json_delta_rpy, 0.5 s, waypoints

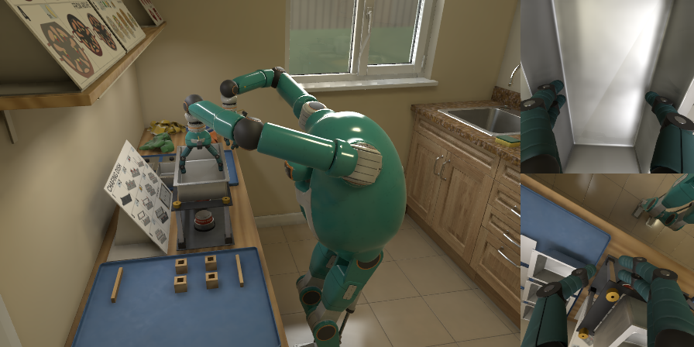R 360 -340 202, 0 1 -100, -52 85 0, 31, tips 0 -24 145, 12 24 146, -12 23 146. L 489 -103 207, -2 0 -100, 100 1 -2, 117, tips 0 65 146, 12 -69 147, -12 -70 147. Base. Camera 456 1148 775, -13 -89 -43, -99 15 -1

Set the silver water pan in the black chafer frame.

{"right": {"position": {"x": -0.3, "y": 0.1, "z": 0.4}, "grip": 0.25, "thumb": {"thumb_x": 0.0, "thumb_y": -0.8, "thumb_z": -0.3}, "index": {"index_x": 0.0, "index_y": 0.1, "index_z": -0.1}, "middle": {"middle_x": 0.0, "middle_y": -0.4, "middle_z": 0.0}}, "left": {"position": {"x": 0.0, "y": 0.8, "z": 11.4}, "rotation": {"roll": -0.3, "pitch": -0.5, "yaw": 0.0}, "grip": 1.00, "thumb": {"thumb_x": 0.0, "thumb_y": 26.3, "thumb_z": -12.2}, "index": {"index_x": 0.0, "index_y": -22.4, "index_z": -10.7}, "middle": {"middle_x": 0.0, "middle_y": -22.3, "middle_z": -10.7}}, "base": {"forward": 0.0, "left": 0.1, "turn_left": 0.0}}
